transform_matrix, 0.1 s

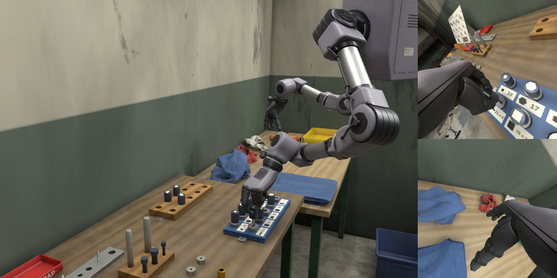R 623 -92 207, -13 -1 -99, 97 -19 -12, 96, tips 15 -12 123, 26 105 124, 5 106 125, -16 106 122, -40 102 103. L 120 448 94, 0 0 -100, 2 -100 0, 20, tips 15 -28 124, 22 -63 125, 5 -64 125, -12 -43 56, -28 -40 51. Base. Camera -702 1149 585, 82 -53 -24, -54 -84 0
right matrix: 0.188 0.974 -0.127 0.623 0.982 -0.191 -0.010 -0.092 -0.034 -0.122 -0.992 0.207; gripper: 0.096; thumb: 0.015 -0.012 0.123; index: 0.026 0.105 0.124; middle: 0.005 0.106 0.125; ring: -0.016 0.106 0.122; little: -0.040 0.102 0.103
left matrix: 1.000 0.017 0.001 0.120 0.017 -1.000 0.001 0.448 0.001 -0.001 -1.000 0.094; gripper: 0.020; thumb: 0.015 -0.028 0.124; index: 0.022 -0.063 0.125; middle: 0.005 -0.064 0.125; ring: -0.012 -0.043 0.056; little: -0.028 -0.040 0.051
base: 0.000 0.000 0.000

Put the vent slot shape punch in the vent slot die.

left matrix: 1.000 0.008 0.003 0.120 0.008 -1.000 0.013 0.449 0.003 -0.013 -1.000 0.088; gripper: 0.005; thumb: 0.017 -0.050 0.117; index: 0.021 -0.052 0.122; middle: 0.005 -0.054 0.121
